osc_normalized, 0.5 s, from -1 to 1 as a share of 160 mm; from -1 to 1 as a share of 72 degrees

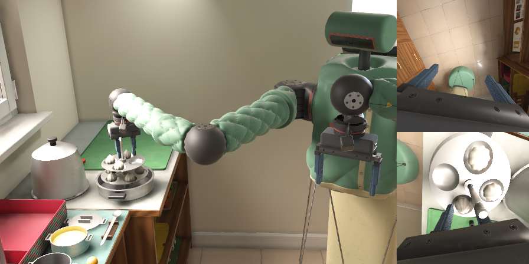R 444 -749 124, 0 -1 -100, 81 -58 0, 45. L 686 133 322, 0 0 -100, 0 -100 0, 110. Base. Camera 1647 388 830, -77 -52 -36, -54 84 -5

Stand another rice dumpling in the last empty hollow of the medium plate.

[-0.002, -0.004, 0.157, 0.000, 0.000, 0.000, 0.18, 0.000, 0.000, 0.000, 0.000, 0.000, 0.000, -1.00, 0.000, 0.000, 0.000]
